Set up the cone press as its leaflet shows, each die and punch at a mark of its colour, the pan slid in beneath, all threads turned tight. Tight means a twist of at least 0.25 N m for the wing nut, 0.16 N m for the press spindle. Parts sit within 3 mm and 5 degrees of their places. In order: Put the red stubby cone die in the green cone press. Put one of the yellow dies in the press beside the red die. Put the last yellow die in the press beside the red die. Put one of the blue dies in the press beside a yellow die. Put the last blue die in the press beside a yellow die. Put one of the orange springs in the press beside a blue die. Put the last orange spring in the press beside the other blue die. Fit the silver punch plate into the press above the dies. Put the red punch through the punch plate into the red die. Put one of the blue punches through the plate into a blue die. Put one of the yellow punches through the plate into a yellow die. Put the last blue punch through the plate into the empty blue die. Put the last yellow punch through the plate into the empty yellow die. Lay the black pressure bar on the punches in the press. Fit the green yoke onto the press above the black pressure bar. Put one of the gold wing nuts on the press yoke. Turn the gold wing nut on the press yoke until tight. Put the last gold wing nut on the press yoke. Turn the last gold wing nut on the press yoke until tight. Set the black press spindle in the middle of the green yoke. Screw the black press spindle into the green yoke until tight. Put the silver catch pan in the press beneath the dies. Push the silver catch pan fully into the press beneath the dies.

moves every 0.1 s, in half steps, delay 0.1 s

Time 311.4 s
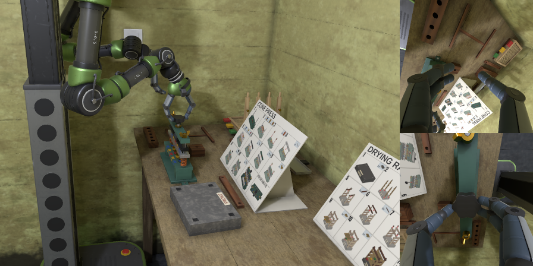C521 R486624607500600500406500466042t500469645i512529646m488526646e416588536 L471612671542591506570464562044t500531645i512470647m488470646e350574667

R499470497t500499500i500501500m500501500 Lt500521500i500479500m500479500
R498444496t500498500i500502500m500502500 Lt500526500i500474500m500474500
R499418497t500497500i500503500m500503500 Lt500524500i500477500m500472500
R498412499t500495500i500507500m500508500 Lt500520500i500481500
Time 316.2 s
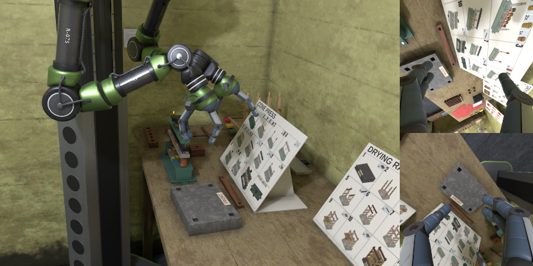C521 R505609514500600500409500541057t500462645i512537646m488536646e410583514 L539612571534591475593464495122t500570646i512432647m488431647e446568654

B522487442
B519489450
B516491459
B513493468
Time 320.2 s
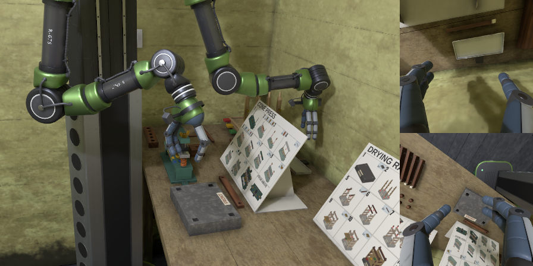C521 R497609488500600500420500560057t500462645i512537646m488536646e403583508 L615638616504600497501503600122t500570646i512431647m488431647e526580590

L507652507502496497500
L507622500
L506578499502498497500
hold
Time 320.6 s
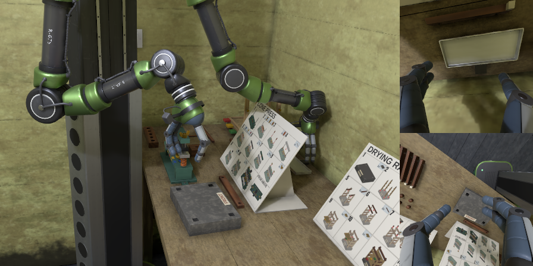C521 R497609488500600500420500560057t500462645i512537646m488536646e403583508 L617661617504600498498502600122t500570646i512432647m488431647e532578591

hold
hold
hold
hold
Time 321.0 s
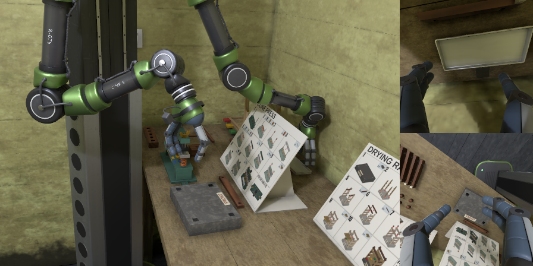C521 R497609488500600500420500560057t500462645i512537646m488536646e403583508 L617664617505600498498502600122t500570646i512432647m488431647e535577591

hold
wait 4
L496496500
hold
hold
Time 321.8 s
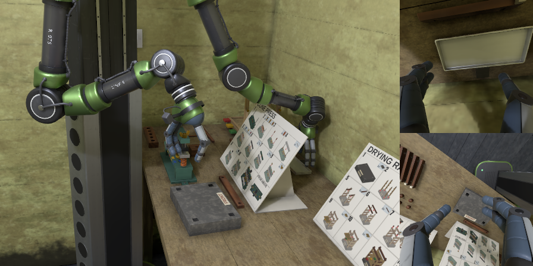C521 R497609488500600500420500560057t500462645i512537646m488536646e403583508 L617664617505600498498502600122t500570646i512432647m488431647e534577591

hold
L498518499
L501538498498500499500
L504552498
L506552499
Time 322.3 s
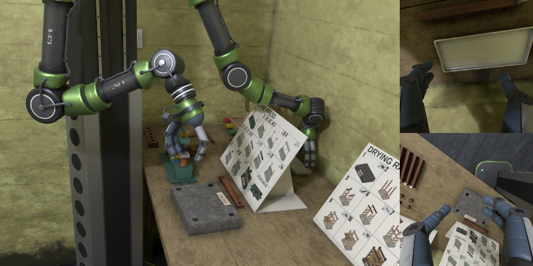C521 R497609488500600500420500560057t500462645i512537646m488536646e403583508 L617668617505600498498502600122t500570646i512432647m488431647e537576592

L501536498
hold
L498506499
hold
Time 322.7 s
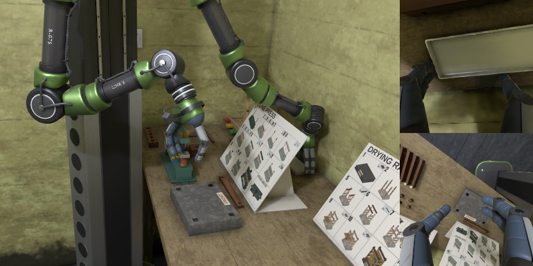C521 R497609488500600500420500560057t500462645i512537646m488536646e403583508 L618673617505600497498503600122t500570646i512432647m488431647e541574592

hold
hold
Lt500496500i500504500m500504500
Lt500489500i500512500m500512500
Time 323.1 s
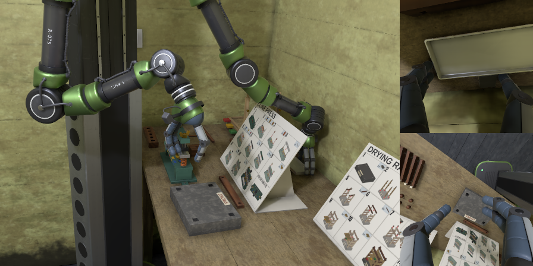C521 R497609488500600500420500560057t500462645i512537646m488536646e403583508 L618674617505600498498503600121t500570646i512432647m488432647e541573592

Lt500489500i500512500
Lt500489500i500499500m500511500
Lt500495502i500504502m500501501
Lt500484503i500515503m500509502
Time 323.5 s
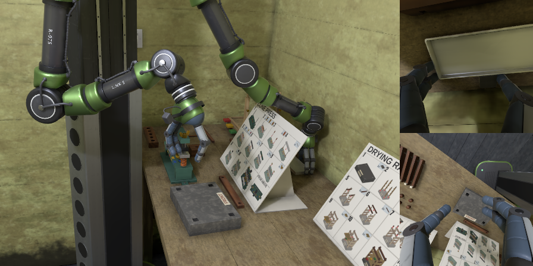C521 R497609488500600500420500560057t500462645i512537646m488536646e403583508 L618674617505600498498503600107t500563645i512436646m488441647e541573592

Lt500473502i500527502m500520502
Lt500469501i500528501m500523501
Lt500468501i500529501m500523501
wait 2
L493470500t500468500
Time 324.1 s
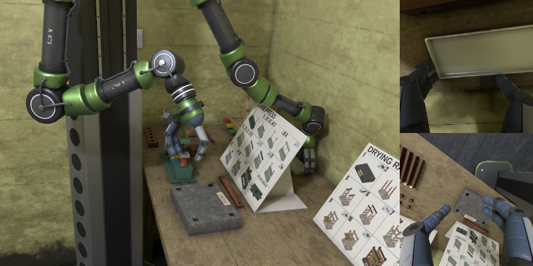C521 R497609488500600500420500560057t500462645i512537646m488536646e403583508 L618674617505600498498502600104t500562646i512438647m488443648e541573592

L488436500
L483392504
L477362502499502502500
L481340497498504503500
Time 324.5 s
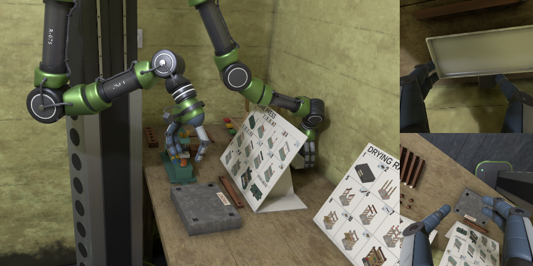C521 R497609488500600500420500560057t500462645i512537646m488536646e403583508 L616661617505600497498503600104t500561646i512438647m488442647e532578591

L485332486498508503500
L495330468499512502500
L499336447499518502500
L502346420499524502500
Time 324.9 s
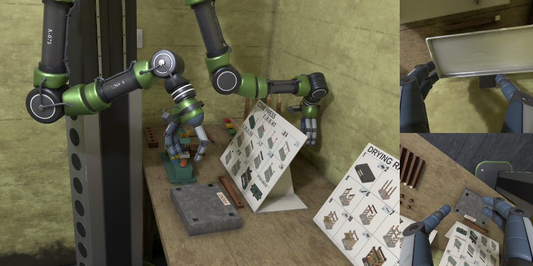C521 R497609488500600500420500560057t500462645i512537646m488536646e403583508 L615639615505600496502504600104t500561646i512438647m488442647e526580590

L500360400498530503500
L502376380498536503500
L502392365498540503500
L500410352496546502500
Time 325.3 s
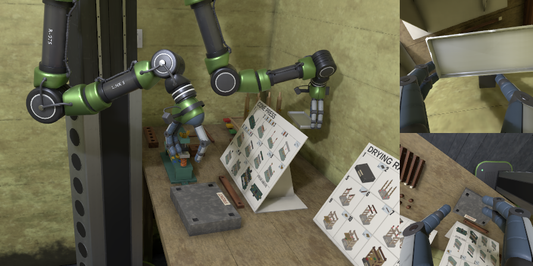C521 R497609488500600500420500560057t500462645i512537646m488536646e403583508 L616618599503600495518504598104t500561646i512438647m488442647e526580587

L497424343496550502500
L490434339496556502500
L482440336498560503500
L471448336499562502500
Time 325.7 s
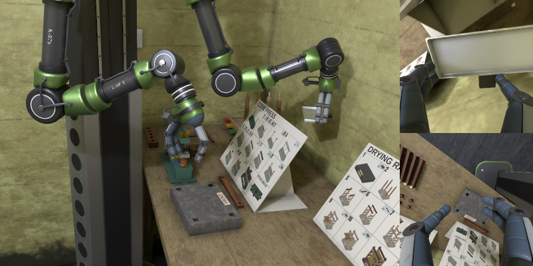C521 R497609488500600500420500560057t500462645i512537646m488536646e403583508 L615605572500600493547506588104t500561646i512438647m488442647e528579579

L464452336499566502500
L454456336500568500500
L447458339500570500500
L435464343500574500500
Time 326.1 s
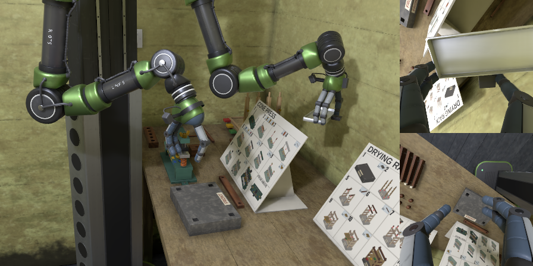C521 R497609488500600500420500560057t500462645i512537646m488536646e403583508 L610599550497600494572506569104t500561646i512438647m488442647e527579574

L424468348501576498500
L411476354501580498500
L399486361500582496500
L388510375500584496500
